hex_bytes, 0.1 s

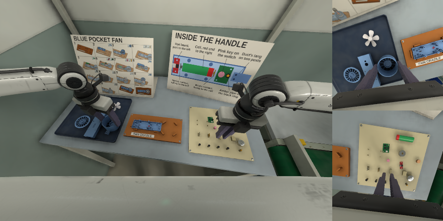R 235 445 184, 0 100 0, 99 -1 -14, 16. L -265 460 259, 0 100 0, 96 0 -28, 71. Base. Head 0 55. Camera 494, 0 82 57, 100 0 0

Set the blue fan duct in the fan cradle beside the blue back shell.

800800800800800800E0580480D7D38017FF80F7F9800800800800800
